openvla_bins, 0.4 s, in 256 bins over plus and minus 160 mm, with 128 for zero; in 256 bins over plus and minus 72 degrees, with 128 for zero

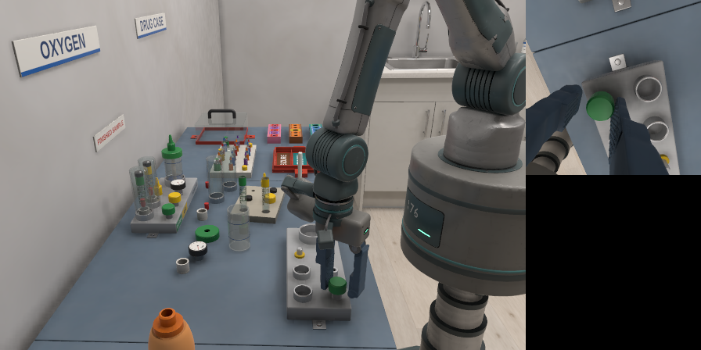R 123 194 783, 2 92 39, -82 -21 53, 40. Base. Camera 549, -2 -92 -40

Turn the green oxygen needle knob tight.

124 132 119 127 52 95 115 128 128 128
